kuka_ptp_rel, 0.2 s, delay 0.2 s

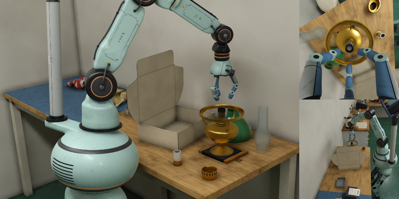R joints 39 19 103 5 53 -158, 367 -297 1045, 0 0 -100, -45 90 0, 50, tips 0 -33 147, 28 16 147, -28 16 147. Torso joints 298. Base. Camera -1085 -1191 1592, 71 63 -31, 65 -76 -5

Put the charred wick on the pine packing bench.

PTP_REL {A1 -0.09, A2 0.88, A3 0.62, A4 0.10, A5 -1.50, A6 -0.08}
GRIP(49.9)
